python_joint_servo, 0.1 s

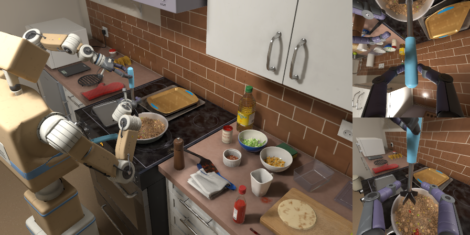R joints 28 12 -16 119 -52 -46 145, 504 -58 1175, 74 62 -25, 64 -77 0, 44, tips 0 -31 146, 0 30 147. L joints 119 15 -101 91 -44 -10 44, 553 -11 1277, 65 -51 -57, 61 79 0, 22, tips 0 19 145, 0 -19 145. Torso joints 610. Base. Camera -340 -1118 1946, 62 55 -56, 65 -76 -3
right.servo_j([0.485, 0.217, -0.271, 2.084, -0.915, -0.797, 2.536])
right.gripper.move(0.044)
right.move_thumb(0.000, -0.031, 0.146)
right.move_index(0.000, 0.030, 0.147)
left.servo_j([2.075, 0.262, -1.763, 1.594, -0.772, -0.175, 0.762])
left.gripper.move(0.022)
left.move_thumb(0.000, 0.019, 0.145)
left.move_index(0.000, -0.019, 0.145)
torso.move(0.610)
base.move(0.000, 0.000, 0.000)

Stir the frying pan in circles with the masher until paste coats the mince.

right.servo_j([0.484, 0.217, -0.271, 2.088, -0.916, -0.799, 2.539])
left.servo_j([2.077, 0.263, -1.761, 1.599, -0.774, -0.177, 0.765])
left.gripper.move(0.007)
left.move_thumb(0.000, -0.010, 0.131)
left.move_index(0.000, 0.025, 0.117)
base.move(0.016, 0.022, -0.082)
